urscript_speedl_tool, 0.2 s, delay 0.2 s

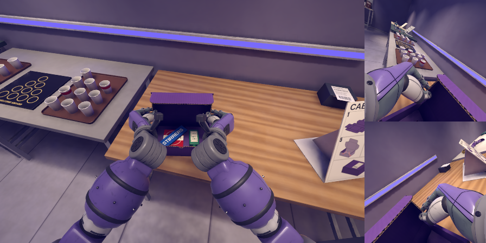R 106 416 394, -29 46 84, 94 0 33, 1, tips 17 37 124, 22 53 126, 4 51 124, -13 48 122. L -110 415 402, 34 46 82, 92 1 -39, 1, tips 18 -37 124, 22 -54 127, 4 -51 125, -13 -49 120. Base. Head 0 49. Camera 589, 0 76 65, 100 0 0

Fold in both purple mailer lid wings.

speedl(in_tool([-0.093, -0.011, -0.023, -0.07, 0.31, 0.04]), a=5) # right
rq_move(255) # right
set_thumb([0.000, 0.000, 0.000]) # right
set_index([0.002, 0.006, 0.002]) # right
set_middle([-0.001, 0.007, 0.000]) # right
set_ring([0.000, 0.000, 0.000]) # right
speedl(in_tool([-0.092, 0.009, -0.025, 0.07, 0.30, -0.01]), a=5) # left
rq_move(255) # left
set_thumb([0.001, 0.005, 0.001]) # left
set_index([0.000, 0.000, 0.000]) # left
set_middle([-0.001, 0.007, -0.005]) # left
set_ring([0.000, 0.000, 0.000]) # left
set_base([0.000, 0.000, 0.00])
set_head([0.00, 0.00])
